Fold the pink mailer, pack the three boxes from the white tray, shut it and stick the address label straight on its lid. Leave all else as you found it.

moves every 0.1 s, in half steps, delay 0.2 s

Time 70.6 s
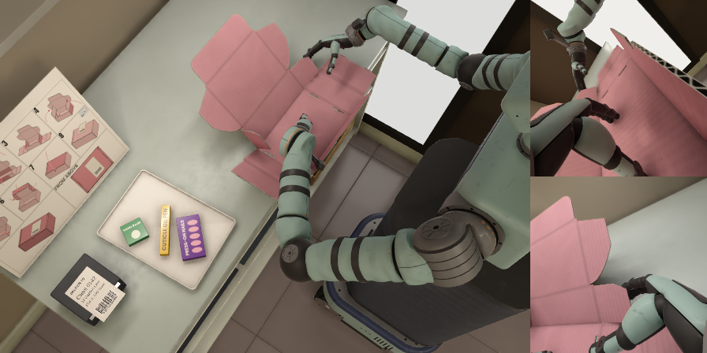C567 R549822471454539420431541559072t513498605i519585604m504581605e648799452 L534832420482598511464504407081t513511603i518414605m503410605e529780322

R484470450
R471480449i501498500
R461490452i501500500
R454504456i502501500
R452518463i501502500 Lt507477504
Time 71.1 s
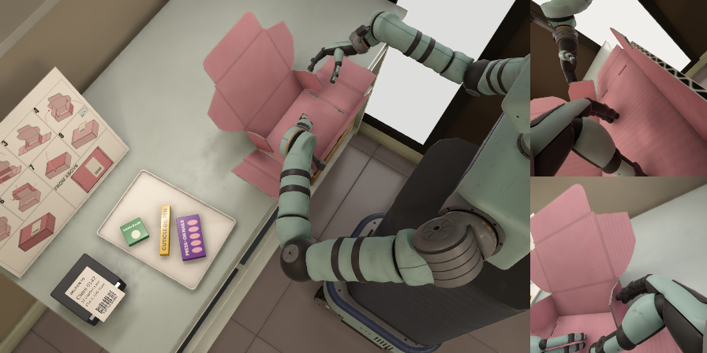C567 R547813456455538419430542558068t513498605i516575606m504581605e649801448 L534832420481598510464503407081t513511603i517414605m503410605e529780323

R453532472i501503500
R457538481i500503500
R470530492i500503500m500501500
R483520500 Lt507478504
R491510501
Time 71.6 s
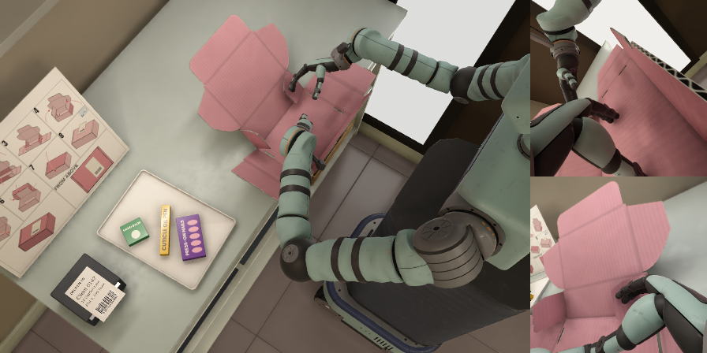C567 R535819448456538419430542558069t513498605i518579606m504580605e640801444 L534832420481598510464503407081t513511603i517413605m503410605e529780323

R497506502
hold
R502494503m499501500
R519474506
R538460515t500502500i500498500m499496500e533506508 Lt506479504
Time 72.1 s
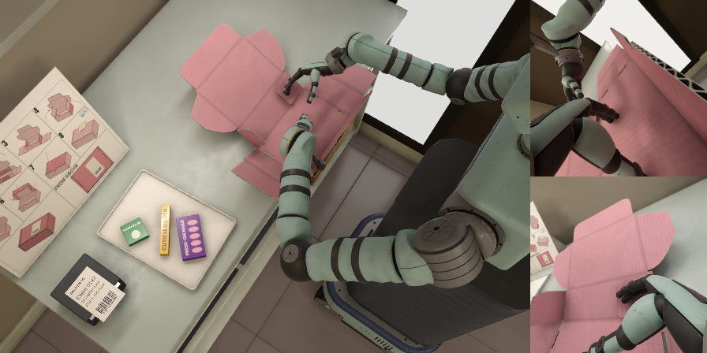C567 R534821448455538419430541558070t513498605i518580606m504580605e639801444 L534832420481598510464503407081t513511603i517414605m503410605e529780323

R548462532t500503500i500497500m500495500
R550464546t500503500i500497500m500495500 Lt506480504
R548448547t500503500i500497500m500495500 Lt506481504
R546440541t500503500i500497500m500495500
R543456533504498502500i500497500m500495500 Lt506482504
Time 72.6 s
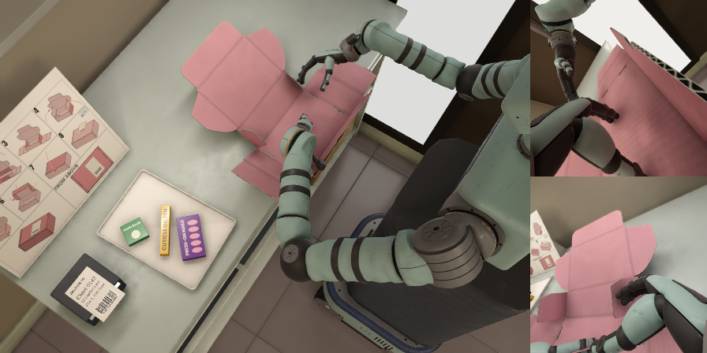C567 R545811455455538419430541559063t513501605i518577606m503575605e649800450 L534832420481598511464503407081t513511603i517414605m503410605e529780322

R540480525509492506500t500503500i500497500m500495500
R543498516521484512500i500497500m500495500 Lt506482504
R547508508537476521500t500503500i500497500m500495500 Li502512502
R551514503550468528500i500497500m500495500e541516475 Lt506483504
R552516497558462533500t500503500i500497500m500495500e540518469 Li502512503
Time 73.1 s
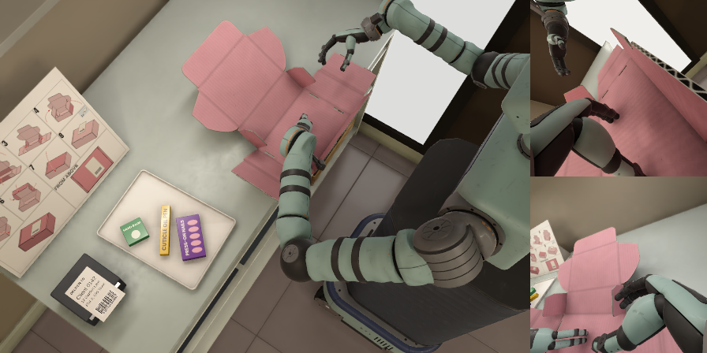C567 R557804462458543420425533558054t513504605i518573606m503568605e657799454 L534832420481598511464504407081t513512603i517414605m503410605e529780322

R551516493563460534500i500496500m500495500e540516467 Li502513503
R549518490564460535500t500503500i500496500m500495500e540516467 Lt506483504i502512503
R545518488560460533500t500503500i500496500m500495500e536514467 Li502512502
R541516488552464529500t500503500i500495500m500495500 Lt506484504
R530512491541472523500t500504500i500495500m500495500
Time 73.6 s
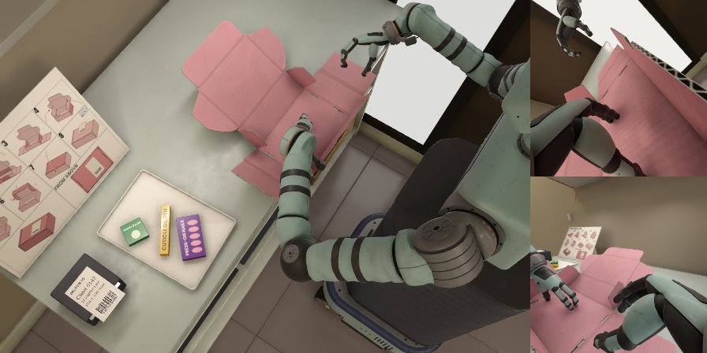C567 R573810461464573442407476527043t513508605i518567606m503560605e671804444 L534832420481598511465504407081t513512603i517415605m503410605e529780322

R520508493529482516500t500504500i500494500m500495500
R509504499t500505500i500494500m500495500
R501500502503496500500t500505500i500493500m500495500
Rt500506500i500493500m500495500
R496500501500500500500t499506500i500493500m500495500
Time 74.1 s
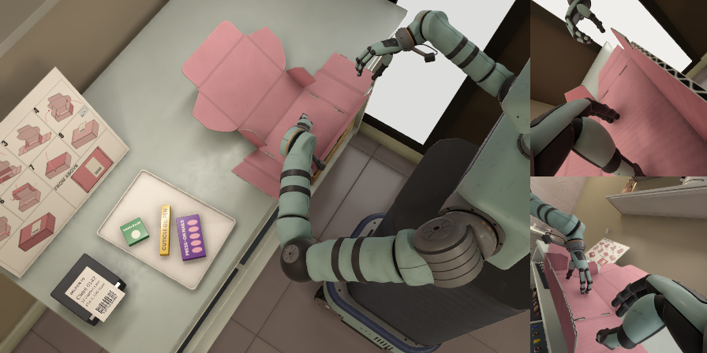C567 R580812460461582458410457501030t513513605i518560606m503553605e675805440 L534832420481598511465504407081t513512603i518415605m503410605e529780322

Rt499507500i500493500m500495500
Rt500507500i500493500m500494500
Rt500507500i500493500m500495500
Rt500507499i500492499
R497500502t500507499
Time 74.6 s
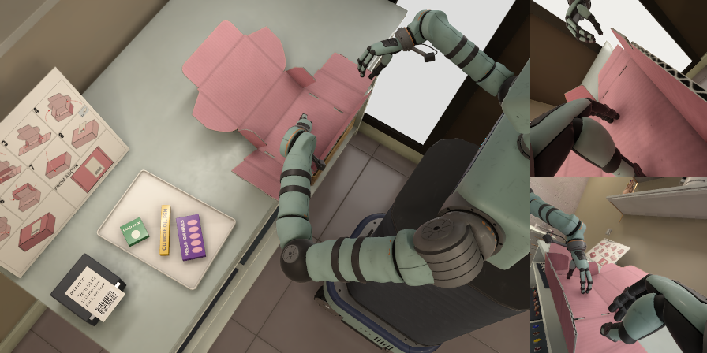C567 R580812460461582458410457500012t513522605i518549606m503545606e675805441 L534832420481598511465504407081t513512603i518415605m503410605e529780322

R497502502t500506499 Lt505485503
Rt500505500i500499500
R496500501t500504500
Rt500504500
Rt500502499i500498499 Lt505486503
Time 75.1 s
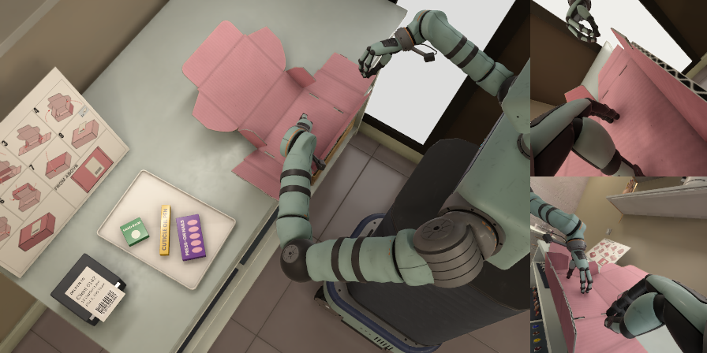C567 R579813460461582458410457500000t513531604i518542605m503542606e674805441 L534832420481598511465504407081t513512602i518415605m503410605e529780322

Rt501509497i499493497m500497498
Rt502517493i499488495m501494497
Rt501508498i499494498m500497499
Rt501502499i498498499m500501500
Rt500501500
Ri499499499m500500499
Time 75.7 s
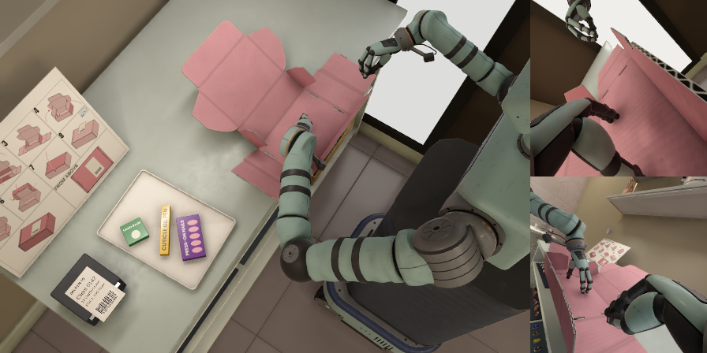C567 R579813460461582458410457500000t513536604i520540605m504540605e674805441 L534832420481598511465504406081t513512603i518414605m503410605e529780322

Rt501504499m500499500
Ri501500500
Rt501504498
hold
Rt501503499
hold
hold
Lt506487503
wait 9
Ri500501500
hold
R503500498501498502500
R521506478512488514500
R540512457521476527500e531514446 Lt505486503
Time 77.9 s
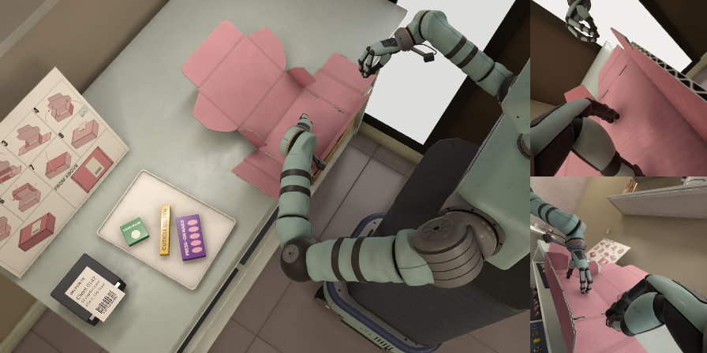C567 R579813460461582458410457500000t512533604i518540605m503540605e675805441 L534832420481598511465504407081t513512602i518414605m503410605e529780322

R551518444527470535500
R554526442528468536500
R537536452520476528500
R513544466510486515500
R491552477
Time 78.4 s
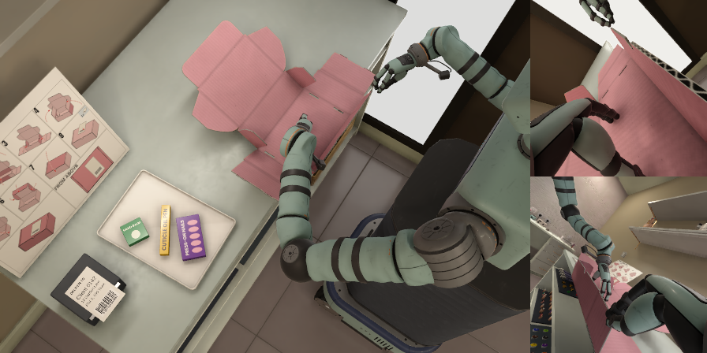C567 R590817449449578464425439472000t512533604i518540605m503540605e683807428 L534832420481598511465504407081t513512603i518414605m503410605e529780322

R477552485e472510478
R472528512e466508504
R470498541
R462484547
R453482538
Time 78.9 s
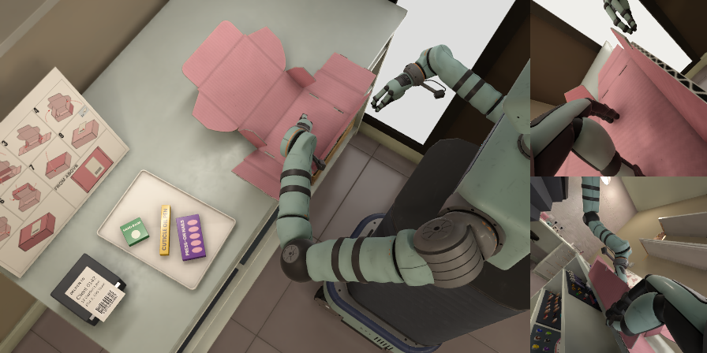C567 R588828445446576465432436465000t512533604i518540605m503540605e677809424 L534832420481598511465504406081t512512603i518414605m503410605e529780323

R447484525t500503499
R443484513500498497500
R440486498503494493500
R441488486505490489500
R444492476506482484500
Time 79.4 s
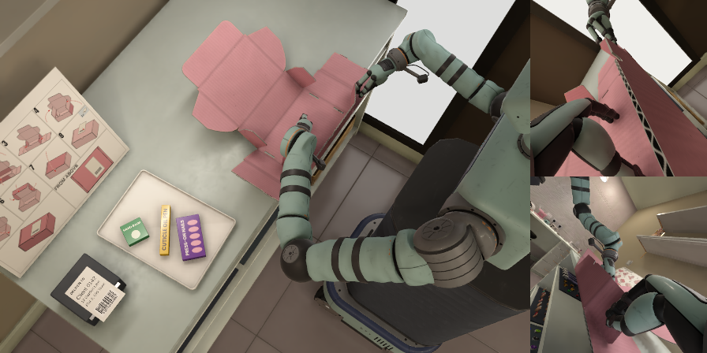C567 R576825452447577464431436464000t511533604i518540605m503540605e668809433 L534832420481598511465504406081t512512603i518414605m503410605e529780322

R446494469507476475500e443482541 Lt506487503
R455498461510474473500
R465502451510474473500
R481506445510476476500
R492508444509478479500
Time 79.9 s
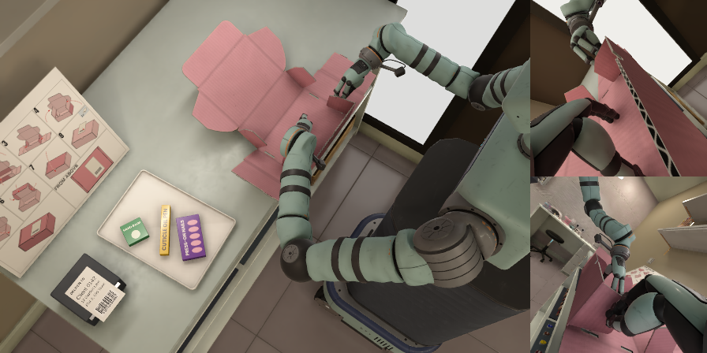C567 R562823444472588462430454446000t511533604i518539604m503540605e651804444 L534832420481598511465504407081t513512603i518414605m503410605e529780322

R501506453505486487500
R506506467
R506504481
hold
R500500500t501503499
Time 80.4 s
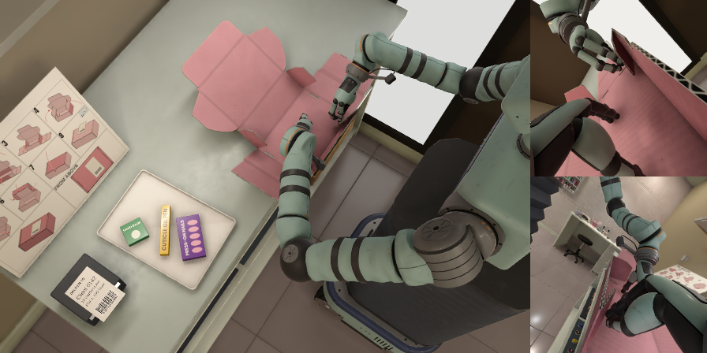C567 R562826431488593464432466435000t511533604i518539604m503540605e649803444 L534832420481598511465504407081t513512603i518414605m503410605e529780322

R500500500
Lt505486503
Ri501502501
hold
R498500504t500502499i501503501m500501500
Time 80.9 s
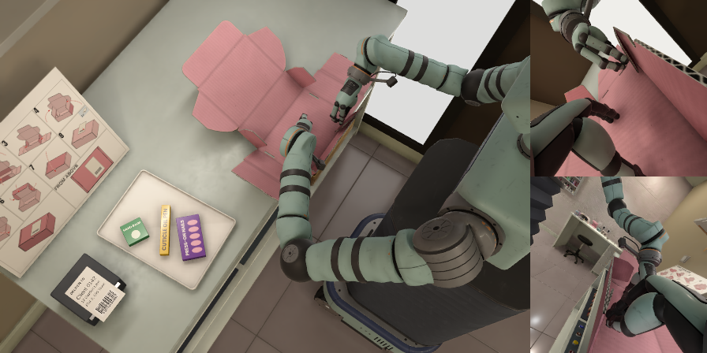C567 R562826431488593464432466435000t511533604i518539604m503540605e649803444 L534832420481598511465504407081t513512603i518414605m503410605e529780322

R492494527498504504500t500493501i502510502m500509502 Lt504486503
R488486553495510511500t500477502i502524503m499521503
R501486568491520521500t500467500i501536500m500534500e519508492
R517486572487528526500i500533499
R518470556493522517500i498522496
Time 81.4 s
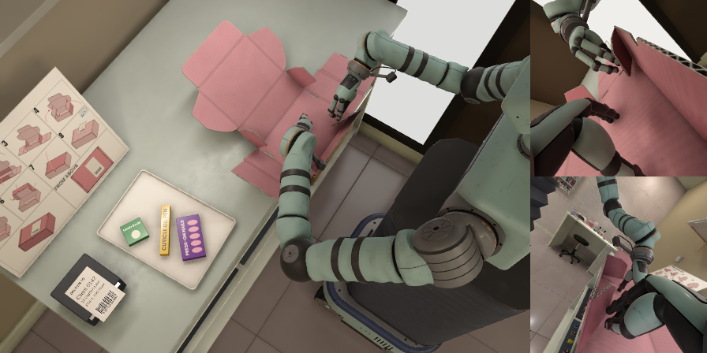C567 R561824438481591462431460439022t511520606i520554608m503555607e651803445 L534832420481598511465504406081t513512603i518414605m503410605e529780322

R507446537t500494499i498510497m500507499
R500436524t501498500i499503498
R499438516i499500499
R499462508i500499500
Rt500501500i500498500
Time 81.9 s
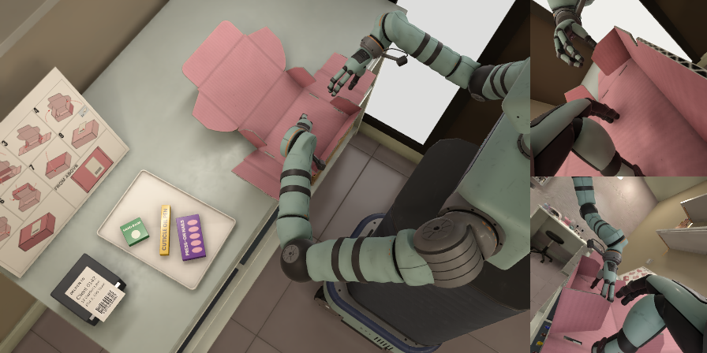C567 R563812450467586462429450450067t512500604i518580606m503578605e655801450 L534832420481598511465504406081t512512603i518414605m503410605e529780322

R498498501498500501500t500501500i500499500
hold
R497500500
hold
hold
